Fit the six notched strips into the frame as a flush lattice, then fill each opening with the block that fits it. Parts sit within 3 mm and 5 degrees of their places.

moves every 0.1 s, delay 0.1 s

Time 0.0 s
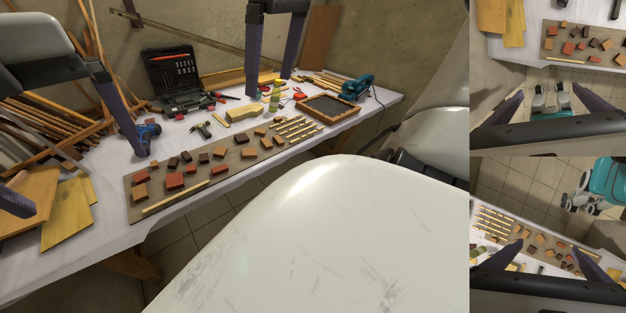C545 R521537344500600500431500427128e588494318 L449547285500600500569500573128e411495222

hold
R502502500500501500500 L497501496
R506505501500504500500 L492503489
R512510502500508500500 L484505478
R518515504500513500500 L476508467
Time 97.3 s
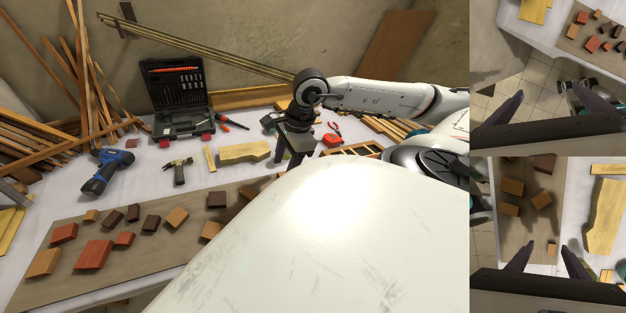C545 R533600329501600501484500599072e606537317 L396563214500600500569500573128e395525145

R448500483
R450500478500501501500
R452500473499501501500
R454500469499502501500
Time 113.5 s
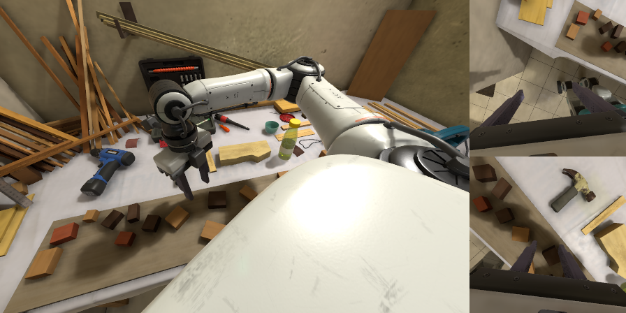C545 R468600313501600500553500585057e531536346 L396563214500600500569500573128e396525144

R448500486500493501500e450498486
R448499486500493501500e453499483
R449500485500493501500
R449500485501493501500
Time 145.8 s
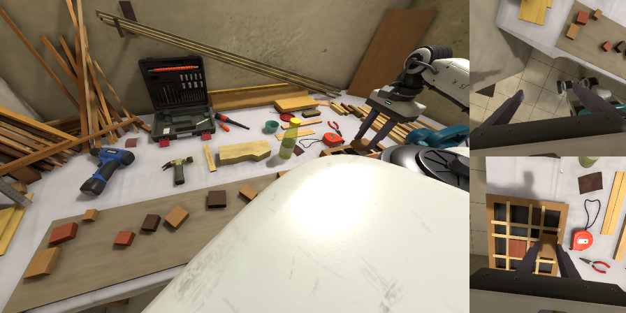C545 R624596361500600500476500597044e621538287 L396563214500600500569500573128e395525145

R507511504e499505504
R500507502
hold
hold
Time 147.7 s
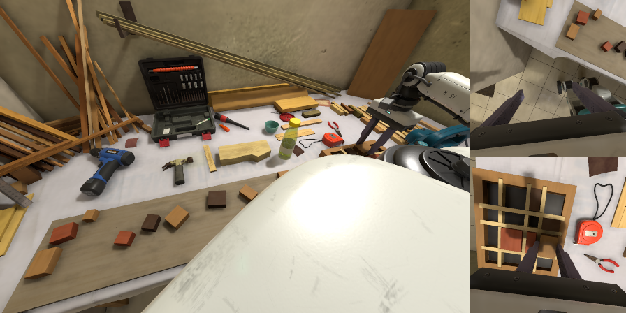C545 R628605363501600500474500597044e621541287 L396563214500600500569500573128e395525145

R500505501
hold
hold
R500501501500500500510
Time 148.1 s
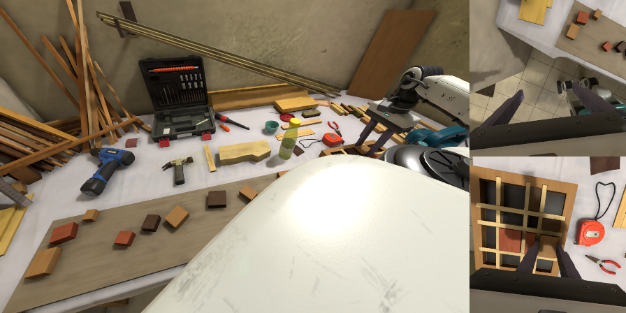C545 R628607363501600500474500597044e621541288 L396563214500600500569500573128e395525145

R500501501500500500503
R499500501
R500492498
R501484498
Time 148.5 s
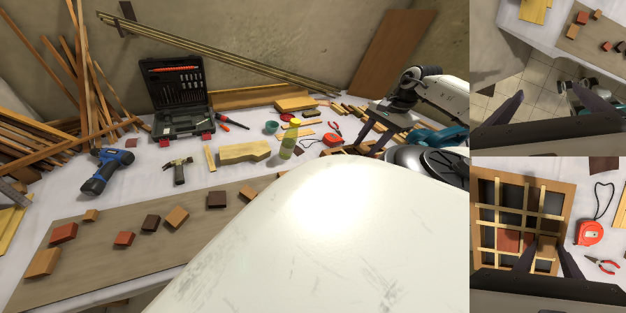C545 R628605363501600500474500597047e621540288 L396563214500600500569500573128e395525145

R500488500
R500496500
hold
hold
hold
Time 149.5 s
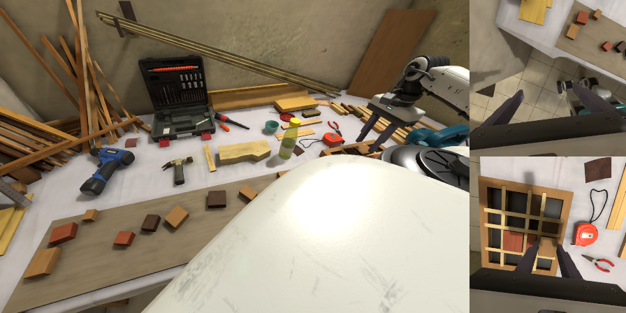C545 R623599361501600500474500597047e621538285 L396562214500600500569500573128e395525145

R450498481500503500500e502500488
R448500480499503501500e501503493
R447500481499503501500e501503495
R447501480500503501500e500502499
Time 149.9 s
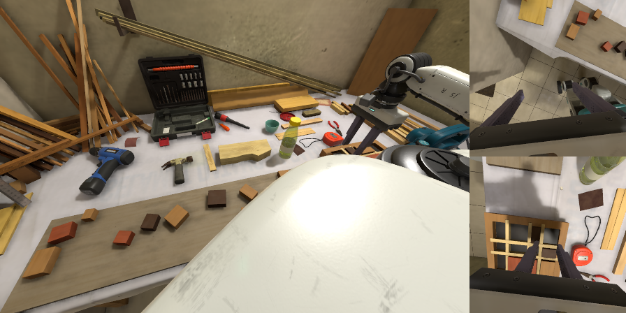C545 R602598353502600500478500598052e622540281 L396562214500600500569500573128e395525145

R447500480500503501500e499503504
R448500480499503501500
R447501480499502501500
R447501480499502501500e497500519
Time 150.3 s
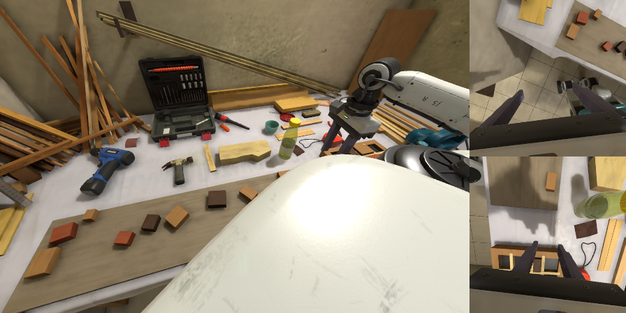C545 R579599344502600501483500598052e621540284 L396563214500600500569500573128e395525145

R447500480499503501500e495501525
R447500481500503501500e491500532
R447500480500503501500e486498538
R448500481499503501500e481497544
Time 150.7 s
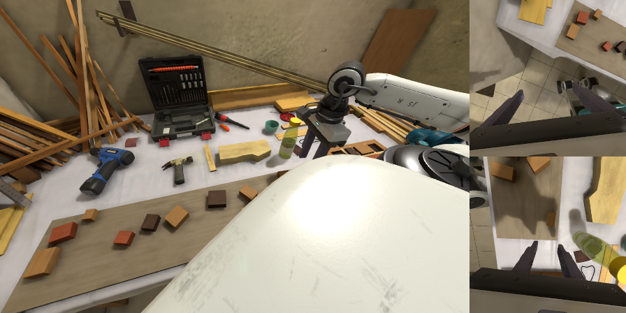C545 R556598335502600501487499599052e617539298 L396562214500600500569500573128e395525145

R447500485499502501500e476496549
R446501488499502501500
R445500487500503501500
R446500484500503501500
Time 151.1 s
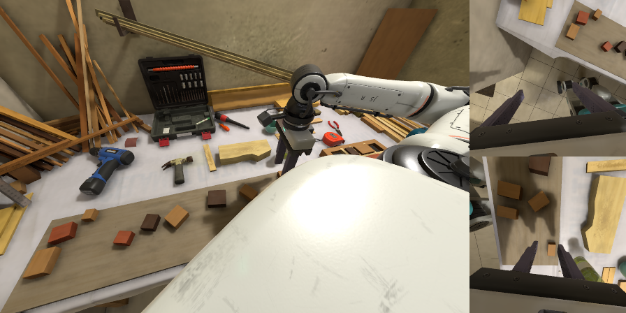C545 R532599329502600500490500600052e603537322 L396562214500600500569500573128e395525145

R449500479500503501500
R451500475500503501500
R451500474500503501500
R450500476499503501500e437495528 Le500500500
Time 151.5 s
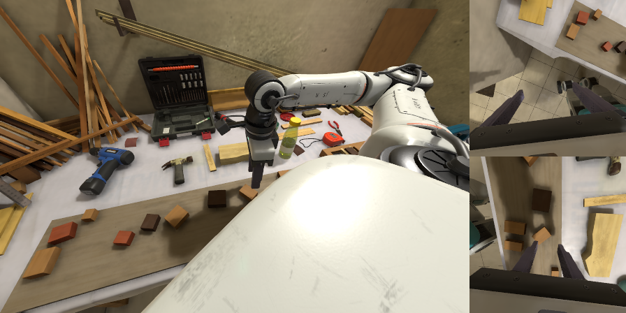C545 R510599319502600501494499600052e578536340 L396562214500600500569500573128e395525145

R449500478499503501500
R448499479500502501500
R448500479500502501500
R448500480500503501500
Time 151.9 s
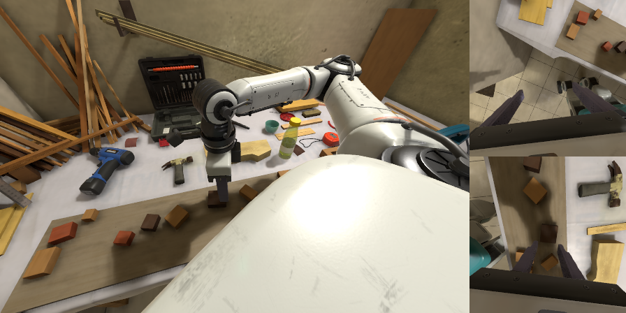C545 R487599310502600500498500600052e548535347 L396562214500600500569500573128e395525145

R448500481500503501500e441496496
R448500480500502501500
R448500480500502501500
R448500481500502501500
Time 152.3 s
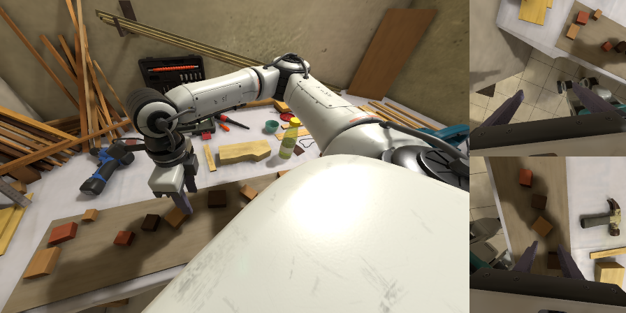C545 R465599301502600500503500600052e522534344 L396562214500600500569500573128e395525145

R451501482500503501500
R458502484
R473506491
R488510497
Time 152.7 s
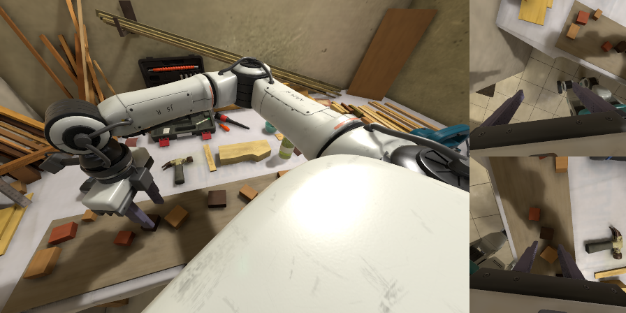C545 R445599294502600500506500600052e505534336 L396562214500600500569500573128e395525145

R496508500
R499502500500501501500
hold
hold
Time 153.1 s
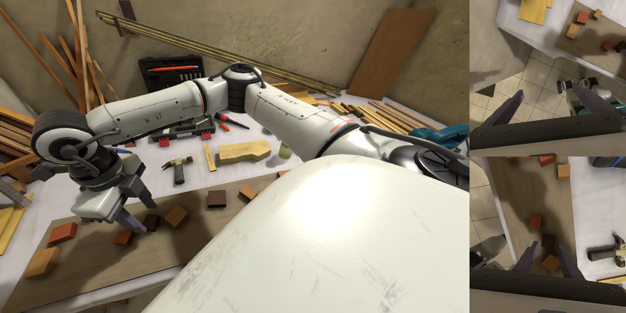C545 R443602293501600500507500600052e504536336 L396562214500600500569500573128e395525145

R500500501
hold
R500502500
R501509500
R502517501
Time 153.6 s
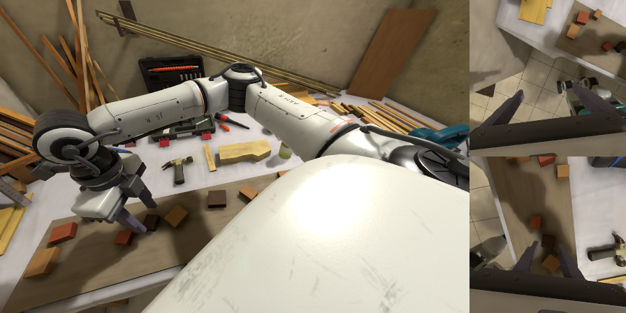C545 R443603293501600500507500600052e505536336 L396562214500600500569500573128e395525145

R502517501
R501513500
R500507500
hold
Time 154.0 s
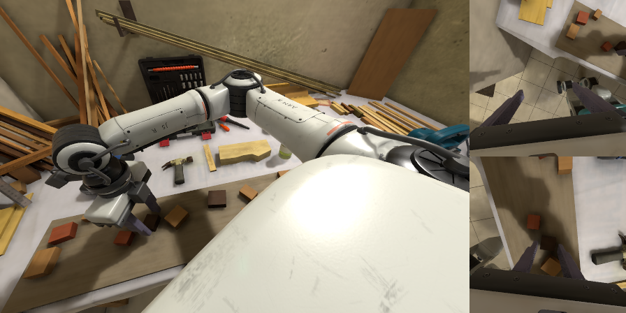C545 R444609294501600500507500600052e505539336 L396562214500600500569500573128e395525145

hold
R500500500500500500460
R500500500500500500460
R500500500500500500460
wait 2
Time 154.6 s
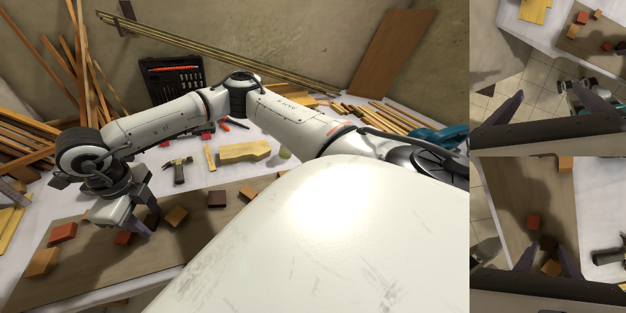C545 R444609294501600500507500600039e505539336 L396562214500600500569500573128e395525145

R500500500500500500490
R500500500500500500490
R500500500500500500490
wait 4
R500491500
R502480501
R511471507500502500500
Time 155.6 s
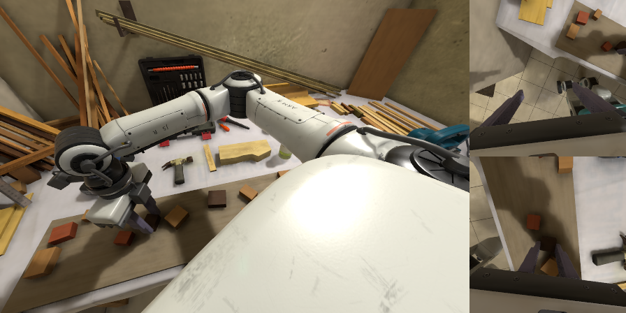C545 R444607294501600500507500600039e506537336 L396562214500600500569500573128e395525145

R523469515500504500500
R534477522499506500500
R542488526499508499500
R546495527500509499500e551494516
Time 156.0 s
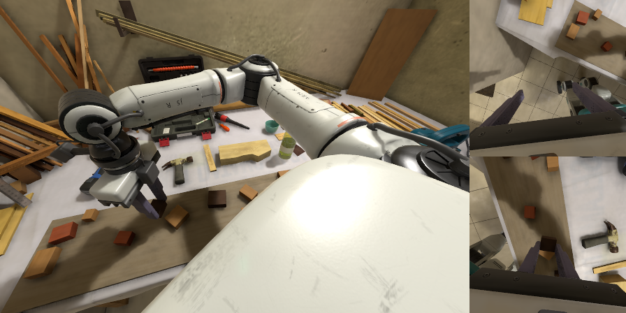C545 R455596301500600500514500599039e521533343 L396562214500600500569500573128e395525145

R548498526501508499500e554497513
R549499525500508499500e557501509
R549500525500509499500
R549501523500509499500
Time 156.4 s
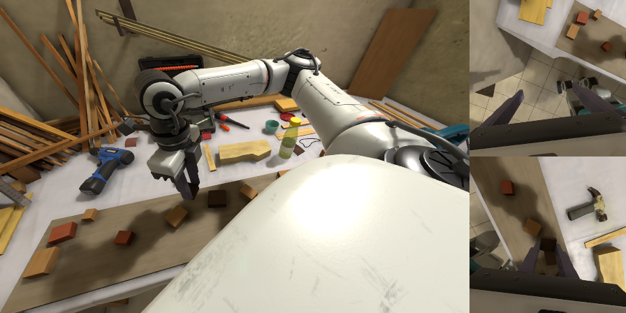C545 R476594312500600500527500596039e546533347 L396562214500600501569500573128e395525145

R549500522500509499500
R550500521500509499500
R550500520500509499500
R551500518500509499500
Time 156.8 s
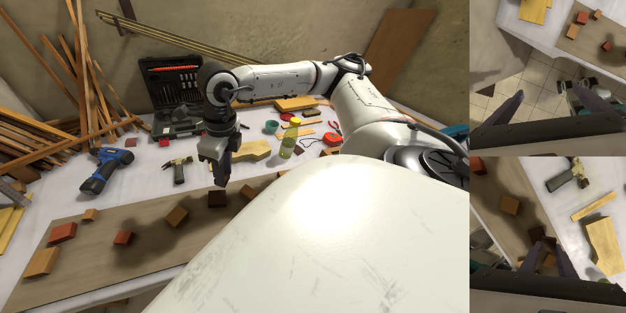C545 R498595322500600500540500592039e574535342 L396562214500600500569500573128e395525145

R552500517500509499500
R552500516500509499500
R552500515500509499500
R552500514500509499500
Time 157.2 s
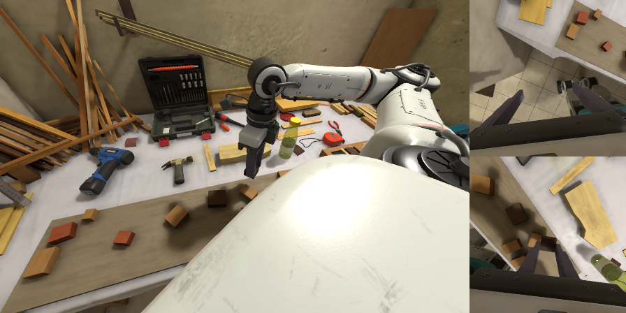C545 R521595329500600499552501585039e598536326 L396562214500600500569500573128e395525145

R553500512500509499500e541507453
R553500511500509499500e536510450
R553500510501509499500
R553500508500509499500
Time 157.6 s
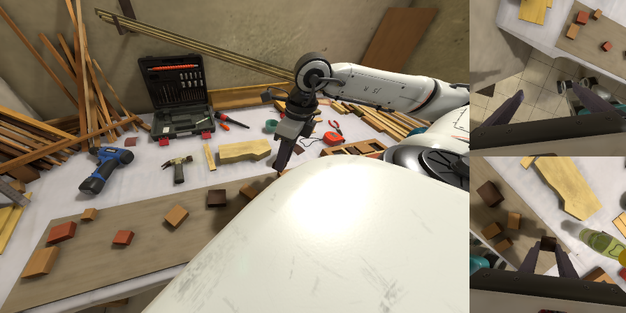C545 R544594334500600499563501577039e615539304 L396562214500600500569500573128e395525145

R554500507500509499500e520496451
R554500506500509499500e515493453
R554500505501509499500e511496455
R554500503501509499500e506501461
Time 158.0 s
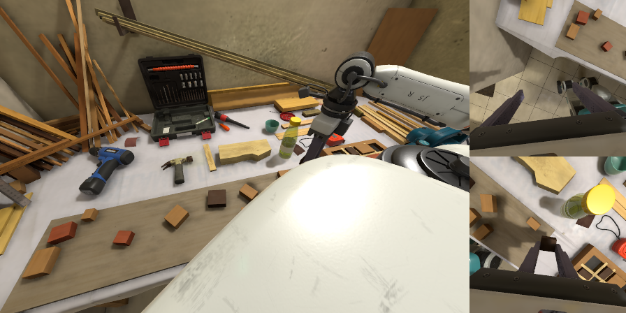C545 R568595336500600499573501568039e622538283 L396562214500600500569500573128e395525145

R554500501500509499500e504502465
R554500501500509499500e502503470
R554500499500509499500
R554499498500509499500
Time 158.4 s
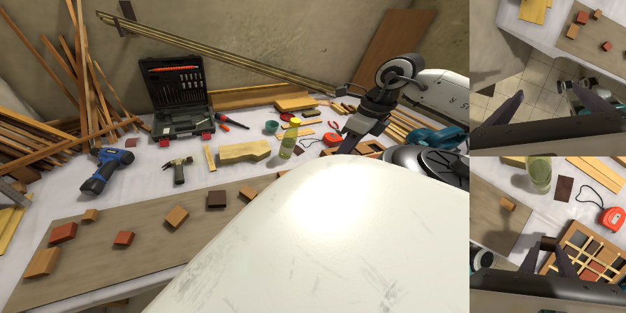C545 R592595337500600499582500557039e623540268 L396562214500600500569500573128e395525145

R554499497500509499500
R553500496500509500500e499501483
R554500495500509499500e499513489
R554500493500509499500e497530497 Le500500501
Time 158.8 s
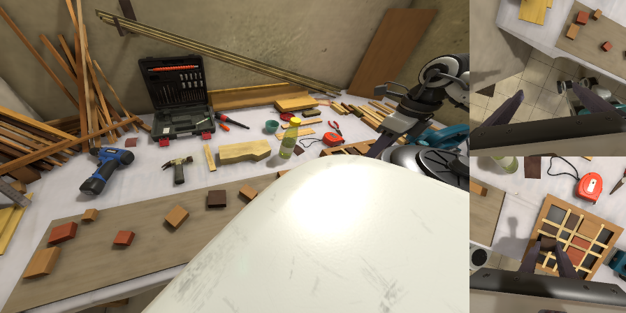C545 R615594335500600499589501545039e622541261 L396562214500600500569500573128e395525145

R553500491500509499500e497530502
R552501490500508499500e498515502
R552501490500508499500e500502501
R548502490500508499500e501491499
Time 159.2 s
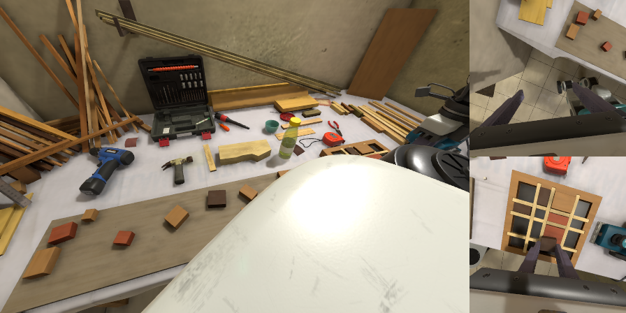C545 R639595331499600499594501534039e621549262 L396562214500600500569500573128e395525145

R541505491500507498500e502485499
R526509495500504498500e501493500
R510512499e500503501
R502509501
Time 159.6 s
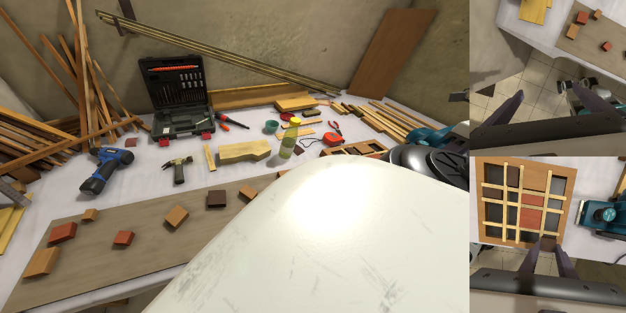C545 R653598327500600499597500526039e622546262 L396562214500600500569500573128e395525145

hold
hold
hold
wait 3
R498501500e498515503
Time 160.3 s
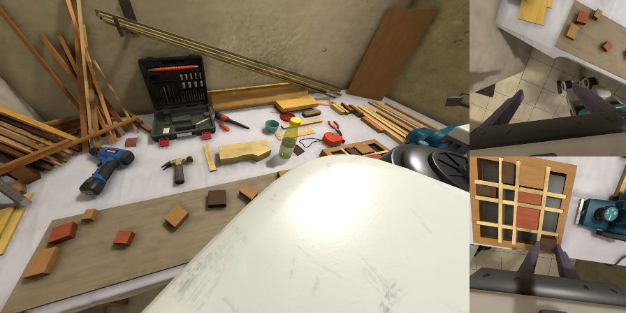C545 R654599327500600499597500526039e622547261 L396562214500600500569500573128e395525145

R497503499e496527506
R498505500e496521504
R499505500500500500500e497511500
R500505500e498507500
